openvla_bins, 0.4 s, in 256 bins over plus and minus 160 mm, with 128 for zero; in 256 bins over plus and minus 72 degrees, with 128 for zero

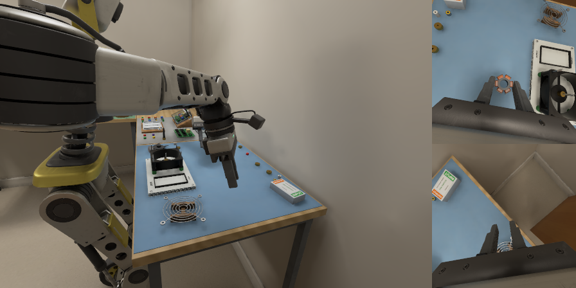R 41 84 472, 25 92 30, -17 34 -92, 25. L -37 2 846, 11 98 -15, -96 6 -29, 38. Base. Camera 399, 5 -93 -36

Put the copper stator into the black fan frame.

128 128 128 128 128 128 58 59 124 100 123 151 137 65 128 128 128
